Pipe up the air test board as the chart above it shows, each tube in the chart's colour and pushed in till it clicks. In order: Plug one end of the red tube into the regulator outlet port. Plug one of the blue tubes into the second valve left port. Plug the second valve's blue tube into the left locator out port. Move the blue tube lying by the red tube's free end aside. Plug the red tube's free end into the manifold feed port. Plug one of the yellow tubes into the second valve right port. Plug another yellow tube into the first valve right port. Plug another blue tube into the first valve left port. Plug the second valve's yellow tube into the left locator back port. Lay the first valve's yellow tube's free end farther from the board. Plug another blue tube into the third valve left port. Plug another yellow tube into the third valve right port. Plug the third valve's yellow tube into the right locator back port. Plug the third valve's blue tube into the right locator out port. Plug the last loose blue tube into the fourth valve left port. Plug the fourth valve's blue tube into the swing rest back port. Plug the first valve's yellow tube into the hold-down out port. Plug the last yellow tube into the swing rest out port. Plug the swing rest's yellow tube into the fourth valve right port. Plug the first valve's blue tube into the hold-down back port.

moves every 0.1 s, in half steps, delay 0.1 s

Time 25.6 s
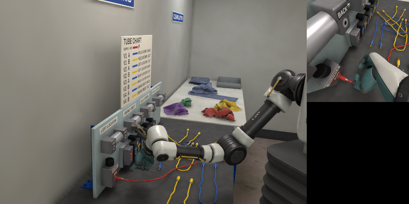C515 R486650512443579476504531595010t518530607i518565608m507544574r490540566l478539559e591622511

R547514570511464518500
R533506544508474512500
R521502522504484506500
R511500509503492503500
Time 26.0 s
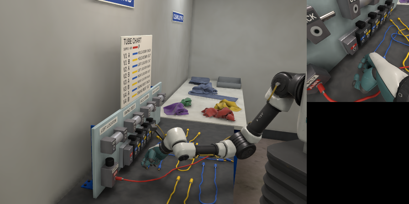C515 R494653523441575469482525595010t518530607i518565608m507544574r490540566l478539559e605624530

R505498504
hold
R500498500
hold
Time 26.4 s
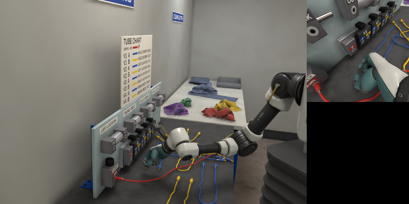C515 R494653524441574469480524595010t518530607i518565608m507544574r490540566l478539559e606623531

hold
hold
B498498500
B493493501
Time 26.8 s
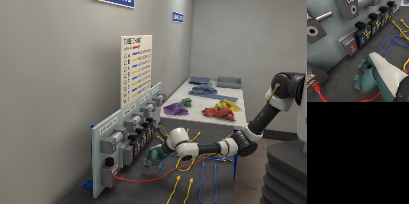C515 R494653524441574469481524595010t518530607i518565608m507544574r490540566l478539559e606623532

B487486502
B482480503
B481479503
B483482503
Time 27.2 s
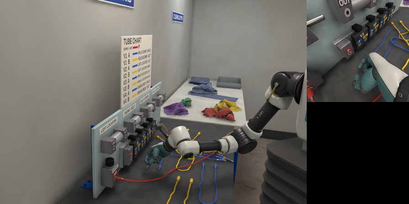C515 R497653534441574468480525595010t518530607i518565608m507544574r490540566l478539559e609623541

B490490502
hold
hold
hold
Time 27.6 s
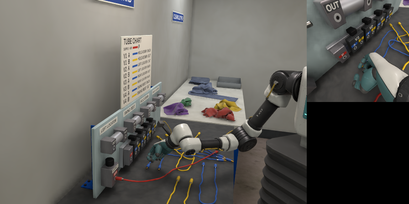C515 R498653535441574468479524595010t518530607i518565608m507544574r490540566l478539559e609624543

hold
hold
hold
hold
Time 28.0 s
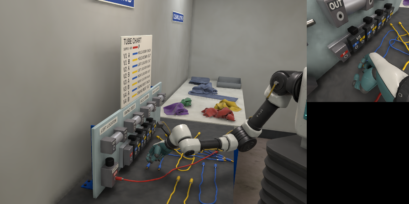C515 R498653535441574468480524595010t518530607i518565608m507544574r490540566l478539559e609623544

hold
hold
hold
R505496504502498501500
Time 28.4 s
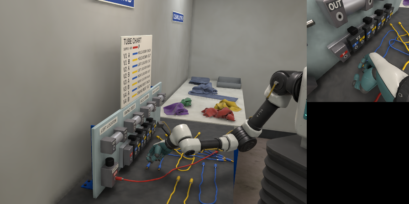C515 R498653535441574468479524595010t518530607i518565608m507544574r490540566l478539559e610623544

R521496527508486501500
R540494551514472502500
R556492571522458499500
R564488577529452498500
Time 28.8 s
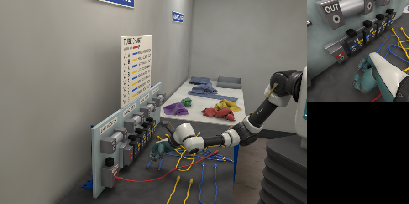C515 R504653544446577466464515592010t518530607i518565608m507544574r490540566l478539559e617616561

R559490568532450493500
R550496555532450488500
R535506544529454485500
R522522534521464488500
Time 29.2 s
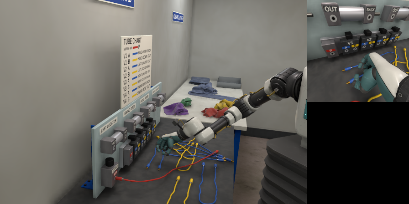C515 R515653556463587468435501576010t518530607i518565608m507544574r490540566l478539559e619588586

R512528527512476492500
R506524516504486495500
R501512507
R501506503498498499500
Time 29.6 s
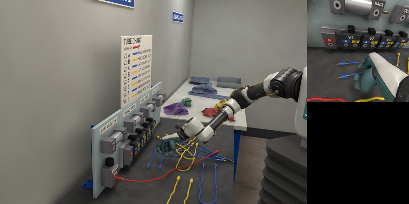C515 R517658560470590469427500568010t518530607i518565608m507544574r490540566l478539559e619585588

hold
hold
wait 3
R499498497
hold
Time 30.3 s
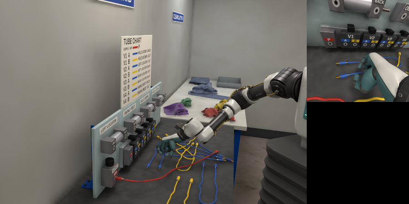C515 R517659561471590468426500568010t518530607i518565608m507544574r490540566l478539559e619585588

hold
hold
R491510491
R482528481
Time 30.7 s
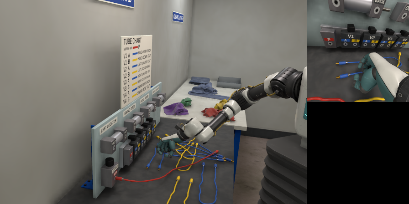C515 R517659561471590468426500568010t518530607i518565608m507544574r490540566l478539559e620588586

R479546473500498500500
R481550474
R488542483502498501500
R493528490
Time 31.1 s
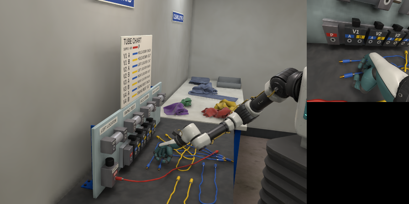C515 R513668556471590467426500567010t518530607i518565608m507544574r490540566l478539559e622607573

hold
R501502498
hold
hold
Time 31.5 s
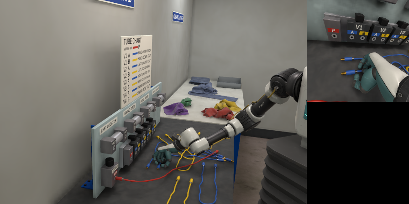C515 R513670556471590468425499567010t518530606i518565608m507544574r490540566l478539559e622609572

R498498499
R496494498t500504500i500495500
hold
Rt500504500i501495500
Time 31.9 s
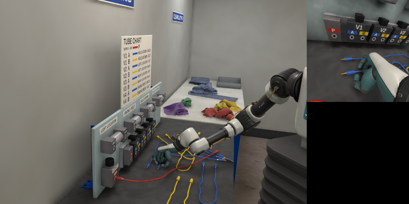C515 R512670556471590468426500567007t518531607i518562608m507544574r490540566l478539559e622609572

Ri501495500
Rt500502500i501495500
Rt500502500i500495500
Rt500498500i500495500
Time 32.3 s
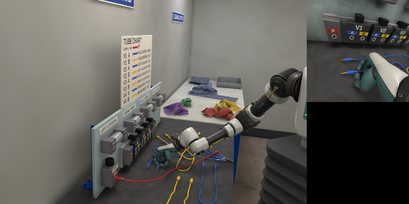C515 R512670556471590468426500567001t518534607i519557608m507544574r490540566l478539559e622609572

Ri500495500
Ri501495499
Ri501495498
R499496497i500497499
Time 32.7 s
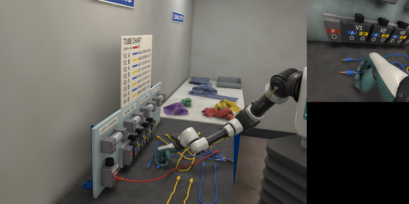C515 R512670556471590468426500567001t517532607i519552608m507544574r490540566l478539559e622609572

R499490497t501508496i501494496m500500499r500500499l501500499
R501480498t501515493i502489492m500500497r500500497l501500497
R501464498t501514493
R501452498i502489493m500500497r500500497
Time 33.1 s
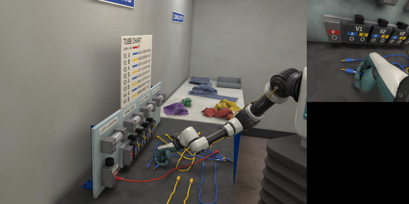C515 R512667556471590468426500567000t518534607i520551607m507544572r490540563l479539557e622606574

R501460498t501513493m500500497r500500497l500500498
R501474498i502488492m500500497l500500498
R501488498m500500497r500500497l501501498
Rm500500497r500500497l501501498
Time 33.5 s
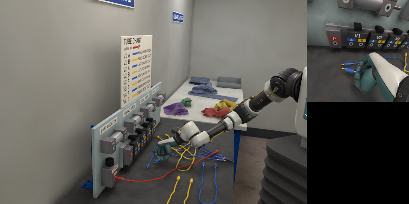C515 R512661556471590468426500567000t518534607i519551608m507544568r490540560l479540555e620600579

Rm500500497l500501498
Rm500500497r500501498l500500498
Rm500500497l500500498
R501496503498506499500m500501498r500501498l500501498
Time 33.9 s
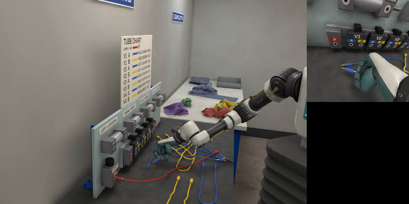C515 R512661556471590468426500567000t518534607i519551608m507544564r491541558l479540552e620600579

R500494511495516496500r499501499
R502490521492530494500m500501499r499501499
R503488528491540491500r499502499
R503486532491548491500
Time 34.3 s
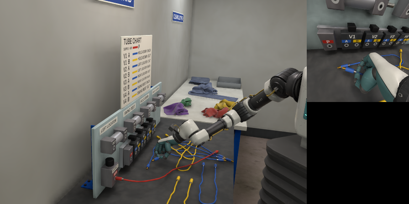C515 R512660561468590469442507581000t518534607i519550608m507545563r490542556l478542551e619599579

R503486532488550492500
R504486530488550492500
R506486529487548494500
R505484527487548494500t501515492i503487491
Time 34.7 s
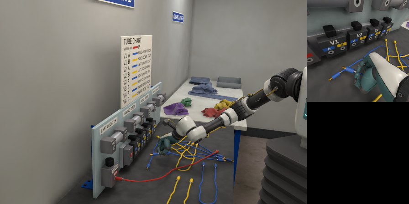C515 R513658566462589473469516594000t518535607i519550608m507545563r490543556l478542551e616598579

R506486525488550497500
R504486526488550497500t502517490i504485489
R502488525487548499500
R499488526487548499500t502518489
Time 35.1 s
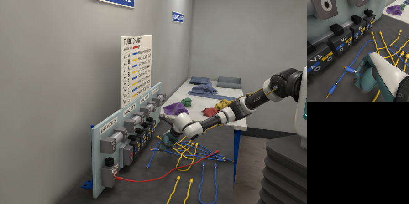C515 R513655573455587479506526596000t518535607i519550608m507545563r490543556l478542551e612597578

R497492525487548499500i504484488
R487496525489542500500t502519489
R472500523490530502500i504483487
R468504518493516501500t502520488
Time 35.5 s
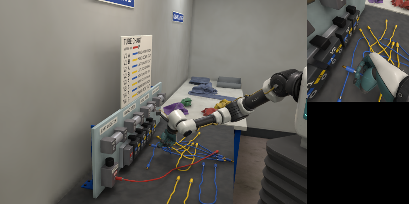C515 R509656578450585485530533589000t518535607i519550608m507545563r490543556l478542551e607601574

R475504511497506501500i504482486
R488502503499502502500t503522486i505481484
hold
Rt503523485i505480483
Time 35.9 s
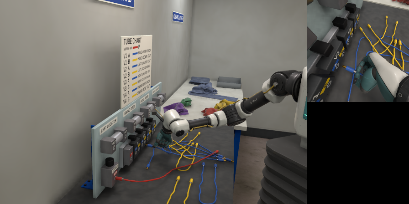C515 R506656579449585485531535588000t518536607i519550608m507545563r490543556l478542551e604603570

R501496498
Rt503521486i505481485
Rt502517490i504485489m500500499r500501499l500501499
Rt502514492i503487491
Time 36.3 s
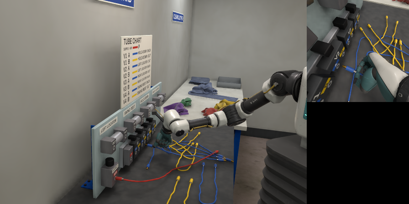C515 R506656579449585485531535589000t518536607i519550608m507545562r490543556l478542551e604603570

R501496498500498500500
R493496501500488496500
R486496507499480493500m500500501l500499501
R484496506500482496500
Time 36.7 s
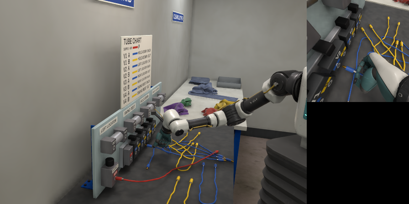C515 R505656580452586481526534590000t518535607i519550608m507545562r490543555l478542550e603602570

R489496504
R491496500500498500500
R491496500
R493496501
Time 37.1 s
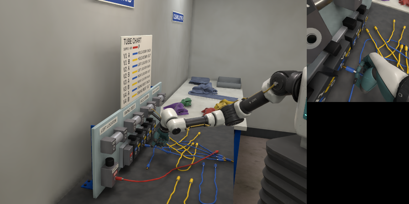C515 R502657581454586479522534591000t518535607i519550608m507545562r490543555l478542551e601603569

R494496499
R494496499
R494496499t502517490i504485489r500500501
Rt502519488i504483486l501500500
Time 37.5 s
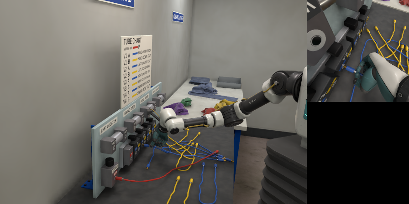C515 R502657581454586479522534591000t518535607i519550608m507545562r490543556l478542551e600603567

Rt503521486i505481484
Rt503523484i505479482
Rt504525482i506478480
Rt504526481i506477479
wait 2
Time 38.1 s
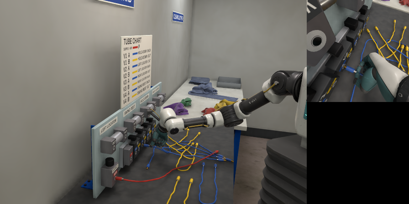C515 R502657581454586479522534591000t518536607i519550608m507545562r490543556l478542551e600603567

R491496500t504526481
R483498503
R476498504
R472496505
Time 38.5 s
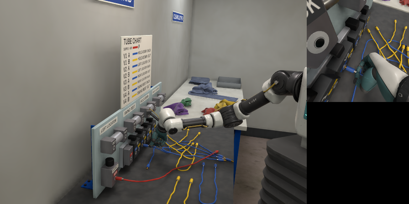C515 R500657581454586479523534591000t517536607i519550608m507545562r490543556l478542551e598604565

R470492504
R468490503
R474494504
R474490504
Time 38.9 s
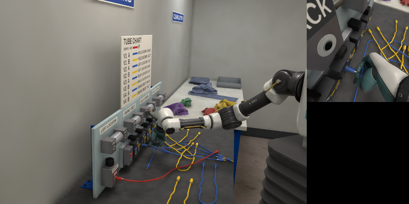C515 R499657582454586479523534591000t517536607i519550608m507545563r490543556l478542551e596605563

R474488504
hold
R483490503
R493492501
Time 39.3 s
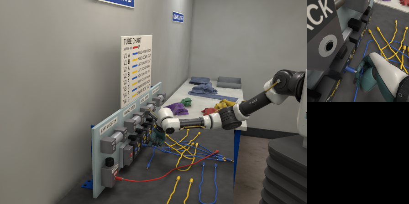C515 R499657582454586479523534591000t517536607i519550608m507545563r490543556l478542551e596605563

R501494498
R506494496
R506494496
hold
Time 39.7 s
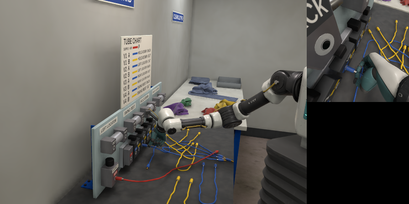C515 R499657582453586479522534591000t517536607i519550608m507545563r490543556l478542551e598604566

hold
Rt503523484i505479482r500500499
Rt502519488i504483486m500500498r500501498l500501499
Rt502517489i503485488m500500499r500500499
Rt501508494i501496494m500499504r500499502l500500502
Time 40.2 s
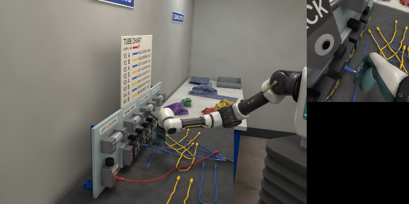C515 R500657581454586479522534591000t518536607i519550608m507545561r490544555l478543550e598604566

R501496498t500498498i499509498m499499508r500496506l501497507
R500496500t500494500i498514500m499499511r500496508l501497509
Rt500492502i498514501r500498508
R502494501t500494501i499508501m500500505
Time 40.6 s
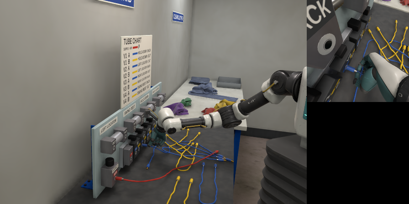C515 R499657581454586479522534591005t518532606i518561607m506544571r490540562l478539558e598604565

Rt500498500i500502500r500500502
R501492498i500499500r500501501
R503488497
R508478497501498498500
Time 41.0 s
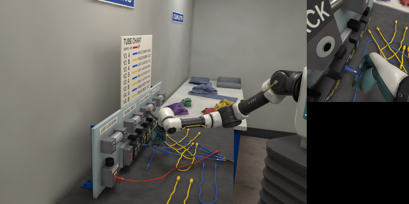C515 R499656582454586479522534591011t518529607i517565608m506544574r490540566l479539559e598603566

R512462492502492496500
R516442485502482495500
R513444475504466495500
R508460468504450495500
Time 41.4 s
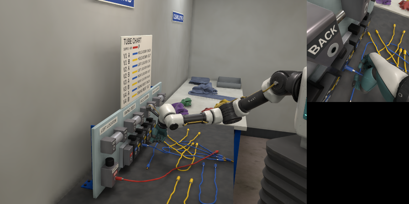C515 R502647579459588476512532594011t518529607i517565608m506544574r490541566l479539559e600596574

R503480464502440495500
R500490465502436495500
R500496465502436496500
R504502467501436498500
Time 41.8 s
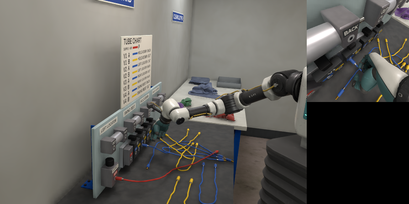C515 R503645572475590463473530592011t518529607i517565608m506544574r490541566l479539559e603588581

R507506466500436500500
R508510468499436502500
R507514470500438504500
R507516475500438509500
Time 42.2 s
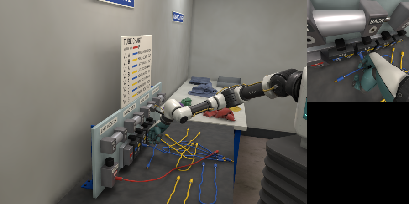C515 R504648565492589456436530571011t518529607i517565608m506544574r490541566l479539559e604582584

R503516479501438513500
R498512484501440518500
R493510486502442525500
R487510490505446533500
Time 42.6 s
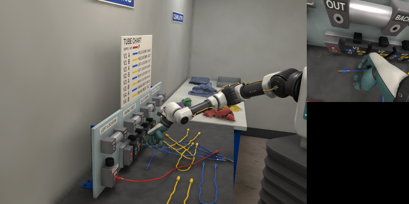C515 R504651562500589455410520539011t518529607i517565608m506544574r490541566l479539559e605581585

R483516494505456533500
R485526500504472526500
R489530500503486517500
R496526498502494510500
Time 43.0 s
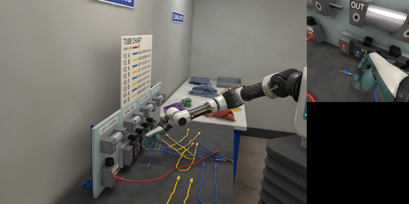C515 R501656562494590457402502518011t518529607i517565608m506544574r490541566l479539559e606588582

R499514497
hold
R501498498500500500500
hold
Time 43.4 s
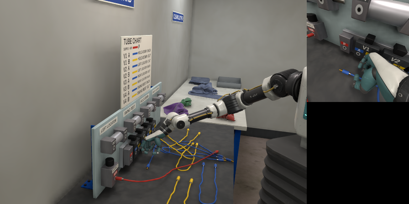C515 R500658562493590457401500517011t518529607i517565608m506544574r490541566l479539559e606591580

hold
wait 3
R503496497
hold
hold
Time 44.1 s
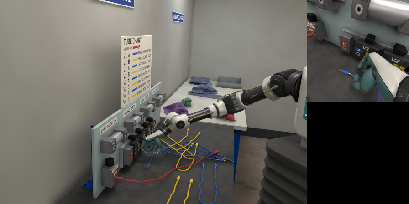C515 R501659562493590457401500517011t518529607i517565608m506544574r490541566l479539559e606591580

hold
R499512487
R497530477
R495546472
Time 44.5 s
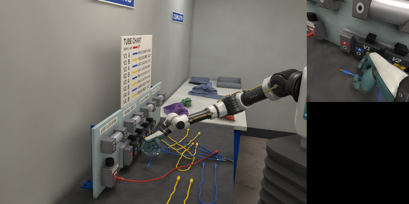C515 R500661560493590457401500517011t518529607i517565608m506544574r490541566l479539559e606595578

R495550473
R498540481
R500528489
hold
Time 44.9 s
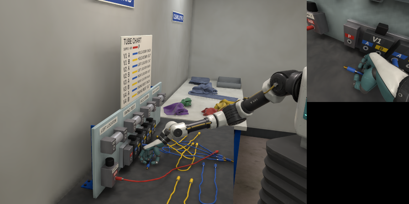C515 R499670557493590457401500517011t518529606i518565608m506544574r490541566l479539559e605603570

R503502499
hold
hold
R503494499t499500500i500499500
R502492501t499505500i500495500
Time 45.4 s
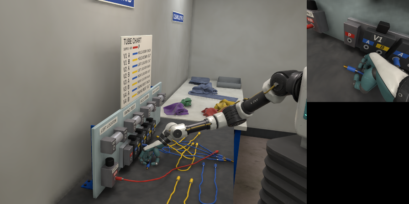C515 R499670557493590457401500517010t518529606i518565608m506544574r490541566l479539559e605603570

R502490501
R501492498t500504500i500495500
Ri501495500
Ri501495500
